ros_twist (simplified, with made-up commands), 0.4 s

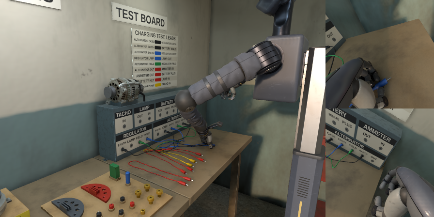R 397 -332 237, 0 22 -98, 100 0 0, 9, tips 18 30 107, 18 64 108, 6 44 74, -10 40 66, -22 39 59. L 365 -32 -3, -21 -22 -95, -44 89 -11, 7, tips 18 -31 106, 18 -64 107, 7 -43 74, -10 -40 67, -22 -39 60. Base. Camera -129 1115 496, 59 -78 -21, -80 -60 0

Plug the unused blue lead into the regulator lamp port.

right_twist: {linear: {x: 0.000, y: 0.000, z: 0.000}, angular: {x: 0.00, y: 0.00, z: 0.00}}
right_gripper: {position: 0.008}
right_thumb: {thumb_x: 0.000, thumb_y: 0.000, thumb_z: 0.000}
right_index: {index_x: 0.000, index_y: 0.000, index_z: 0.000}
right_middle: {middle_x: 0.000, middle_y: 0.000, middle_z: 0.000}
right_ring: {ring_x: 0.000, ring_y: 0.000, ring_z: 0.000}
right_little: {little_x: 0.000, little_y: 0.000, little_z: 0.000}
left_twist: {linear: {x: 0.000, y: 0.000, z: 0.000}, angular: {x: 0.00, y: 0.00, z: 0.00}}
left_gripper: {position: 0.001}
left_thumb: {thumb_x: 0.000, thumb_y: -0.012, thumb_z: 0.001}
left_index: {index_x: 0.000, index_y: 0.010, index_z: 0.003}
left_middle: {middle_x: 0.000, middle_y: 0.000, middle_z: 0.000}
left_ring: {ring_x: 0.000, ring_y: 0.000, ring_z: 0.000}
left_little: {little_x: 0.000, little_y: 0.000, little_z: 0.000}
cmd_vel: {linear: {x: 0.000, y: 0.000}, angular: {z: 0.000}}
